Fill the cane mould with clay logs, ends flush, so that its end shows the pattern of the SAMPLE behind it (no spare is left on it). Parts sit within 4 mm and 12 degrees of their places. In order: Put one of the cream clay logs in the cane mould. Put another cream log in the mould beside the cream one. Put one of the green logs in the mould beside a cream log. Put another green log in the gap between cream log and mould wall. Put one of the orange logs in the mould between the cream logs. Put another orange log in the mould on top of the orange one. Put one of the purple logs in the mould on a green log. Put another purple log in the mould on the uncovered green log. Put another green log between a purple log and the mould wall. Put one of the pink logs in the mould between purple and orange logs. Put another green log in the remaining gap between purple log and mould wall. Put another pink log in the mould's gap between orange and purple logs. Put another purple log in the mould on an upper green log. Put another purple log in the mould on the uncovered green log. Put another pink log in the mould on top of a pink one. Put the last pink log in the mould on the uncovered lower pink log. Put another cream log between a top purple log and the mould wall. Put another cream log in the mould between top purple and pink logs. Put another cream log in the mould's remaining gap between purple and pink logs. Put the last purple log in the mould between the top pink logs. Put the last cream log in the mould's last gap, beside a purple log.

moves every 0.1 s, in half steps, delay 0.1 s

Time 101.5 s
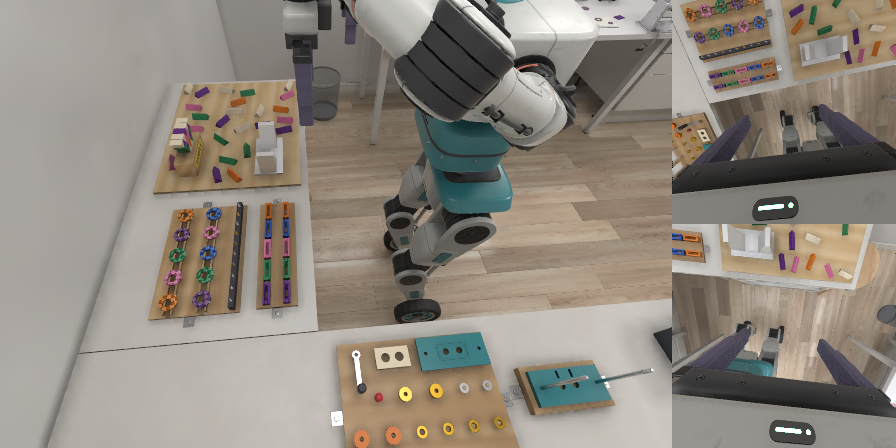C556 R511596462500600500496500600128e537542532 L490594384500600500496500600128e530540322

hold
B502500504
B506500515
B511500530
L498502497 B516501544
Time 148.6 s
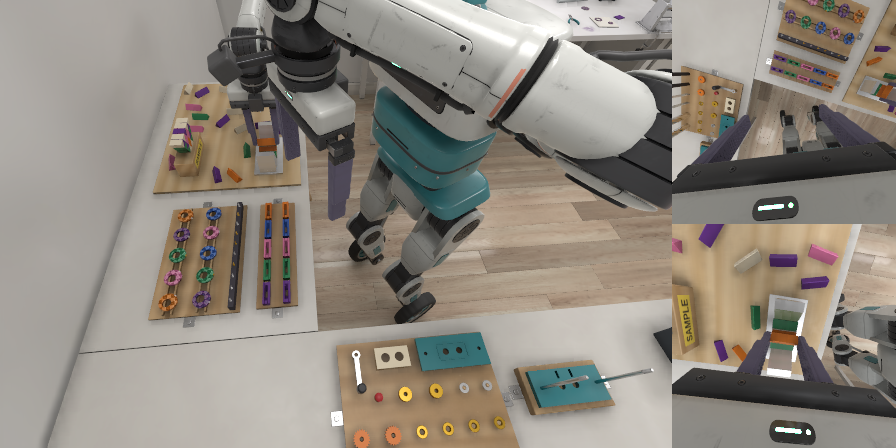C556 R456655423500600500600500510050e461577497 L495594331500600500448500586128e560540296

R499522498
R500516500
hold
R500502500
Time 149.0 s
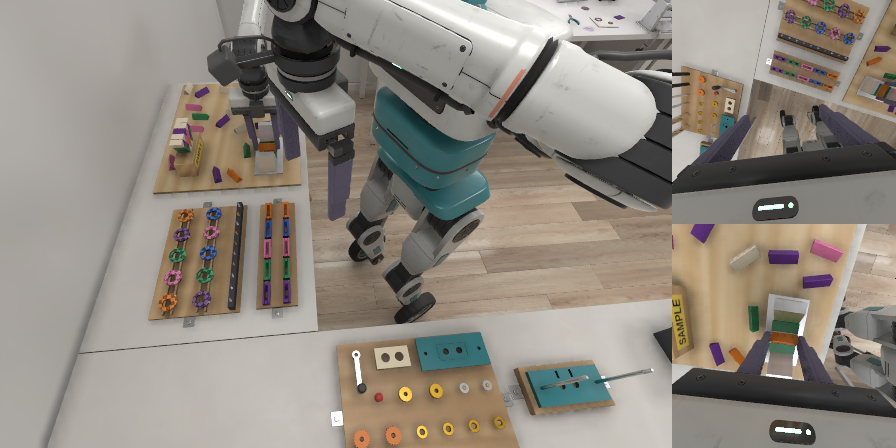C556 R456660423500600500600500510050e461579497 L495594331500600500448500586128e560540296

hold
hold
R500500500500500500512
hold
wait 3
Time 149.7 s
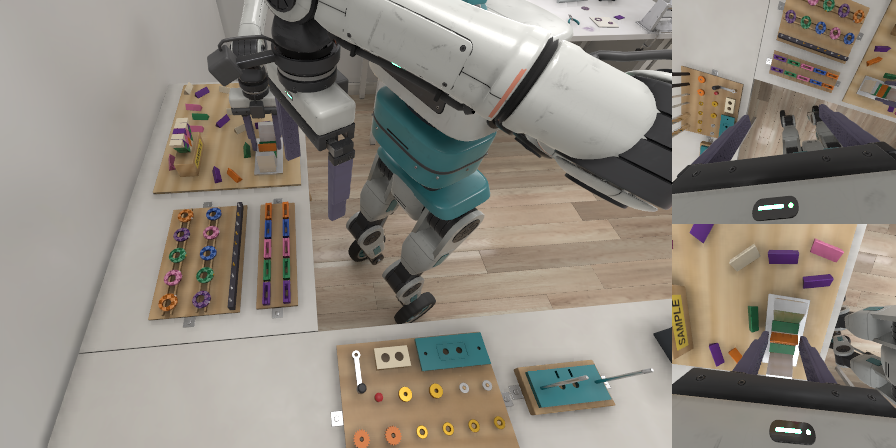C556 R456660423500600500600500510062e461579497 L495594331500600500448500586128e560540296

hold
R500494500
R499472498500504500500
R497448499500508500500
R492442496500520500500
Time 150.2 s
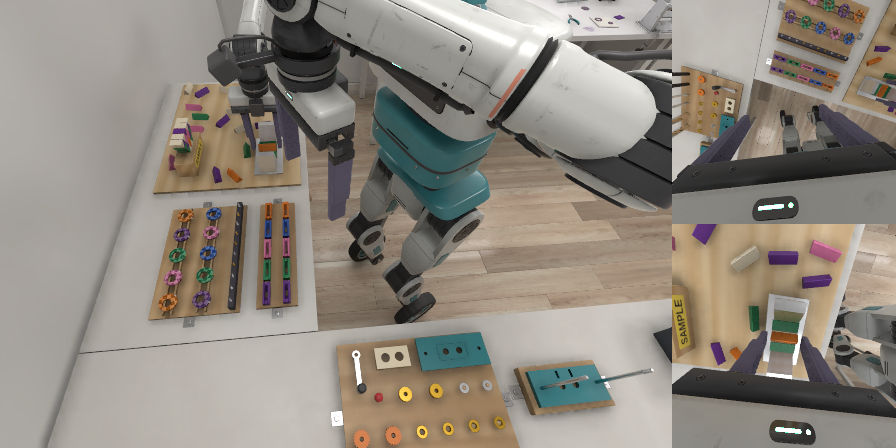C556 R456657423500600500600500509062e461578497 L495594331500600500448500586128e560540296

R487450492500532500500
R477460487500538500500
R468470480500538500500e489480476
R460480476500538500500
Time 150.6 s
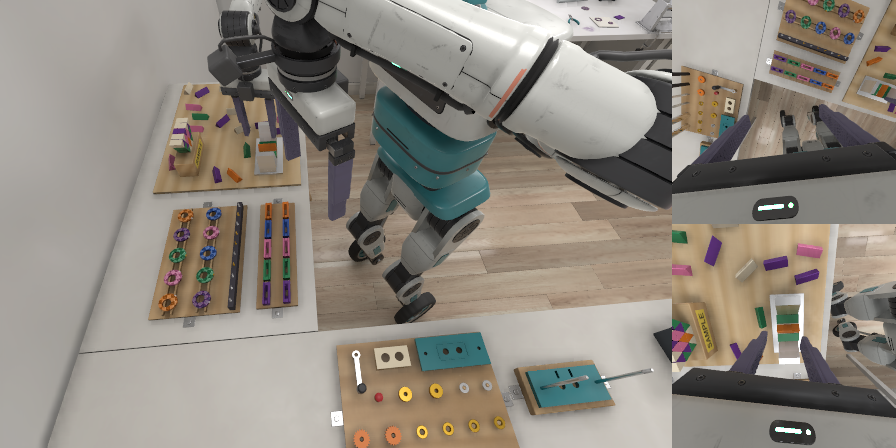C556 R453646421500600500599500487062e461575496 L495594331500600500448500586128e560540296

R457490475500538500500
R457500475500538500500
R456506474500536500500
R458510473500536500500
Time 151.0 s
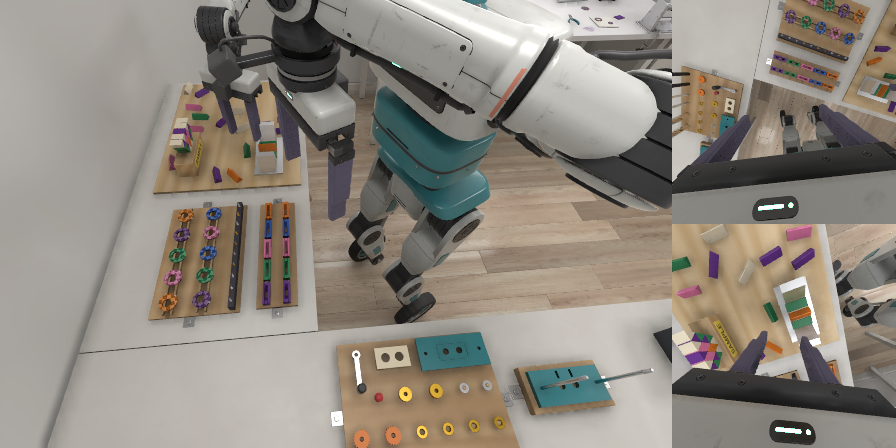C556 R444643416500600500591500459062e458572489 L495594331500600500448500586128e560540296

R459514474498538501500
R460518476499538503500
R458520477501538502500
R460524476500536500500
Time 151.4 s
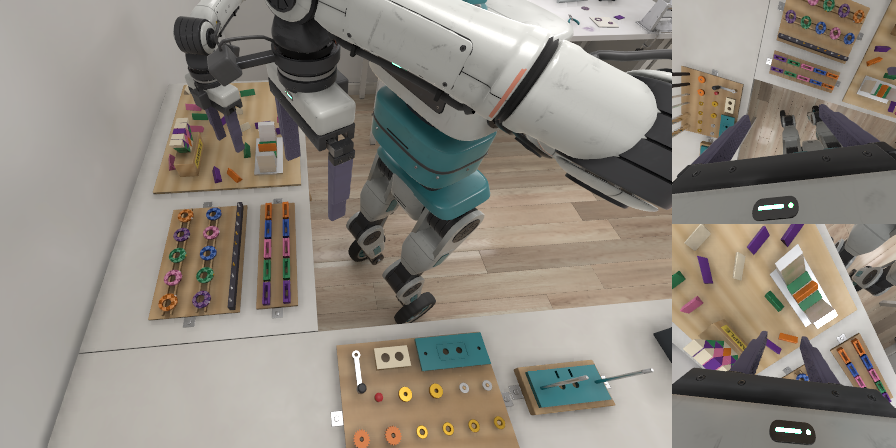C556 R435646410500600500576500435062e455573482 L495594331500600500448500586128e560540296

R463528477498536501500
R465530480499538503500
R467534483501536502500
R473538484500532500500
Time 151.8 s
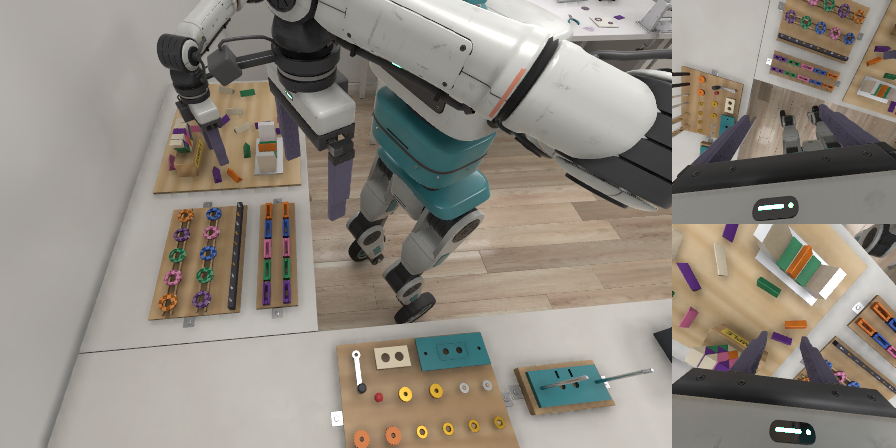C556 R427652405500600500554500416062e452576475 L495594331500600500448500586128e560540296

R480540487498526501500e495512477
R490526492498514501500e498506489
Re500502500
hold
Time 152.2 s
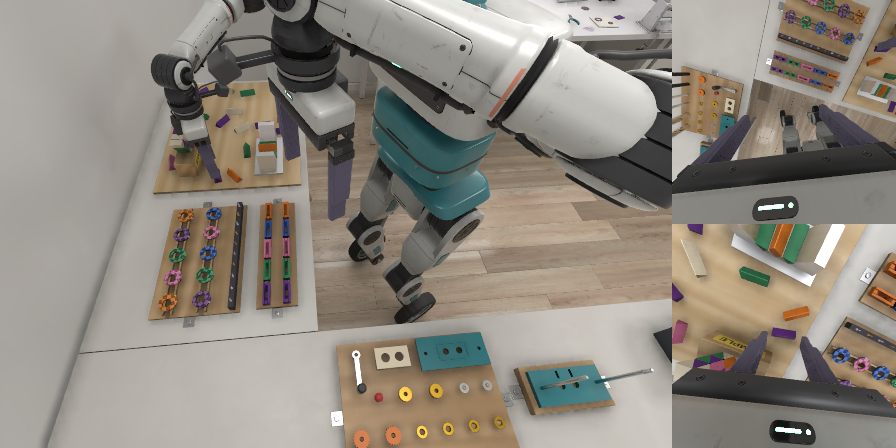C556 R422659402501600500537500407062e451578470 L495594331500600500448500586128e560540296

R498498501
R498504501
R498522501500502500500
R501540502
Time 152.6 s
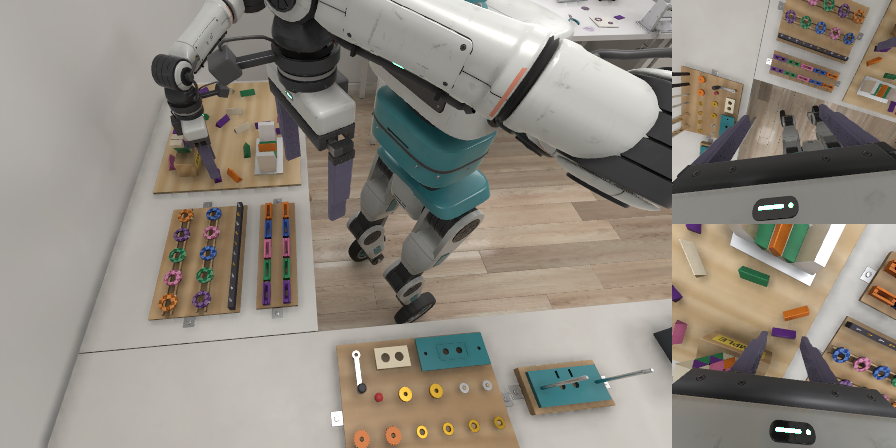C556 R422660402500600500537500407062e451579470 L495594331500600500448500586128e560539295

R501538502
R500524500
R500512500
hold
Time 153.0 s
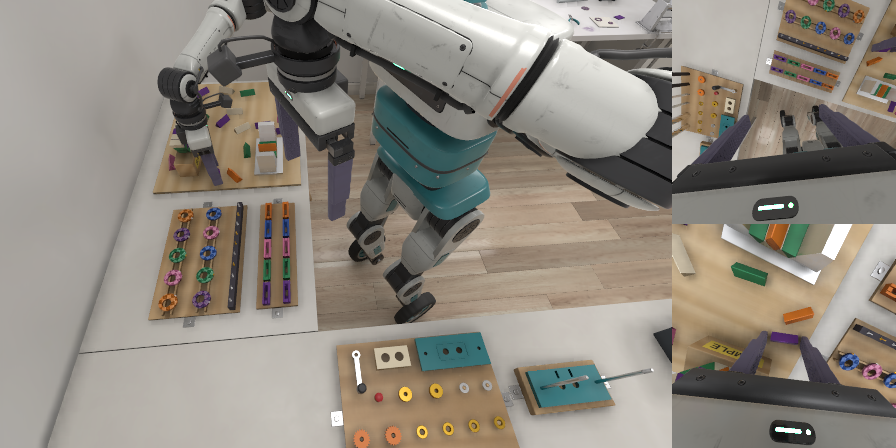C556 R422667403500600500536500407062e451582469 L495594331500600500448500586128e560539295

hold
hold
R500498500501502502484
hold
R502500499500500500500
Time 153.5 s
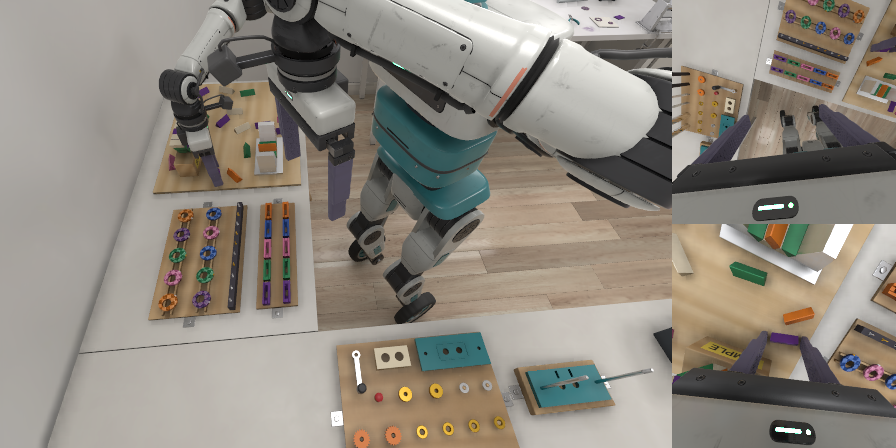C556 R422667403500600500535500407062e451582469 L495594331500600500448500586128e560539296

hold
hold
hold
R500488500
R500462500500498500500
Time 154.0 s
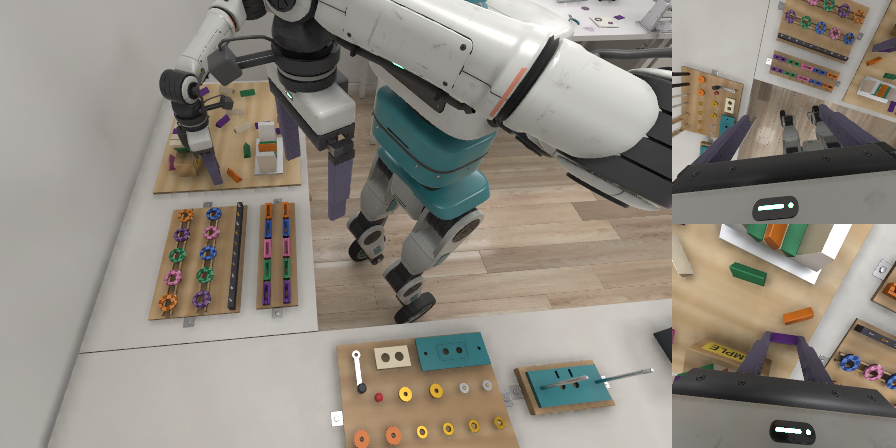C556 R422667403500600500535500407050e451582469 L495594331500600500448500586128e560539295

R503444501500488500500
R508444504500476500500
R512450507500468500500
R517456508502466499500
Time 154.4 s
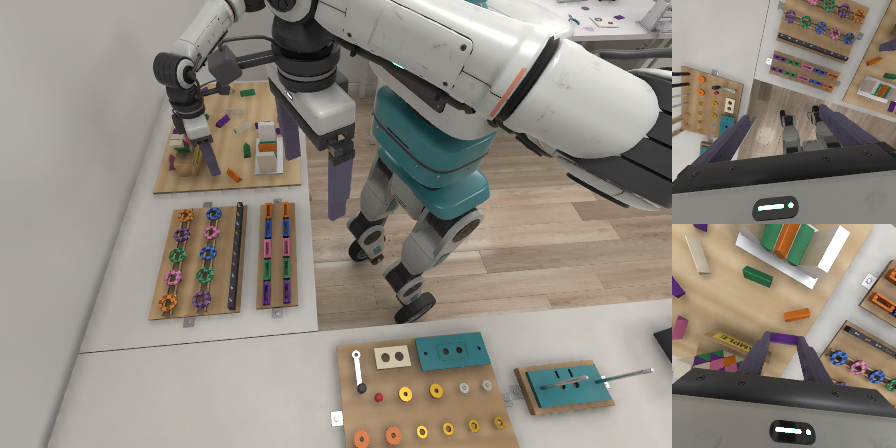C556 R423657403499600500544500410050e452578471 L495594331500600500448500586128e560539295

R524460511502466499500
R528464513500466500500
R533470514499466498500
R536474515501466497500e508484523
